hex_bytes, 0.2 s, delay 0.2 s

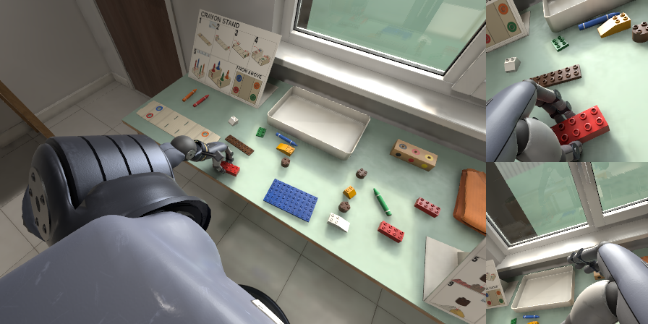R 369 220 190, -53 53 66, 77 -3 64, 96, tips 15 -12 123, 21 106 124, 4 106 125, -13 107 122, -28 104 102. L -63 686 471, 24 96 -11, -44 0 -90, 25, tips 15 -28 124, 23 -69 125, 6 -69 125, -9 -40 58, -21 -40 53. Base. Head 49 54. Camera 1455, 0 81 58, 100 0 0

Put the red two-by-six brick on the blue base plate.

80080080080080080000080080080080080080080080080080080080080080080084A8006EE800800800E3E80080E8018008008008077F18038008008007FB7F37F4800800800800800
